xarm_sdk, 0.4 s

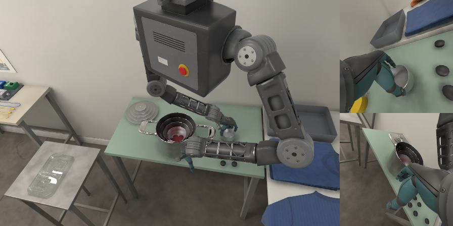R -142 -95 214, -7 -15 -99, 46 87 -17, 79, tips 15 0 124, 21 93 125, 4 94 126, -12 94 122. L 249 -81 61, -1 -1 -100, -87 50 0, 51, tips 15 -2 125, 15 -91 125, 6 -44 64, -10 -41 57. Base. Camera -562 -513 1171, 45 54 -71, 68 -72 -11
right.set_servo_cartesian([-141.6, -94.8, 214.3, -170.3, 0.3, 152.1])
right.set_gripper_position(699)
right.move_thumb(15.0, -0.2, 124.3)
right.move_index(20.6, 93.3, 125.5)
right.move_middle(4.4, 94.0, 125.6)
right.move_ring(-12.5, 94.3, 122.0)
left.set_servo_cartesian([248.5, -81.0, 61.1, -179.9, -0.8, -119.9])
left.set_gripper_position(449)
left.move_thumb(14.8, -1.6, 124.6)
left.move_index(15.5, -90.8, 125.5)
left.move_middle(6.1, -43.8, 63.7)
left.move_ring(-10.0, -41.4, 56.7)
base.move(0.0, 0.0, 0.0)

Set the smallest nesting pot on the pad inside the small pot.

right.set_servo_cartesian([-141.5, -94.7, 214.3, -170.3, 0.4, 152.1])
right.set_gripper_position(696)
right.move_index(20.6, 93.1, 125.4)
right.move_middle(4.3, 94.2, 125.6)
right.move_ring(-12.4, 94.5, 122.0)
left.set_servo_cartesian([246.9, -78.2, 152.2, -179.9, -1.1, -119.1])
left.set_gripper_position(319)
left.move_thumb(15.5, -15.5, 125.6)
left.move_index(15.6, -77.2, 126.4)
left.move_middle(6.1, -44.8, 63.1)
left.move_ring(-9.9, -41.9, 56.3)
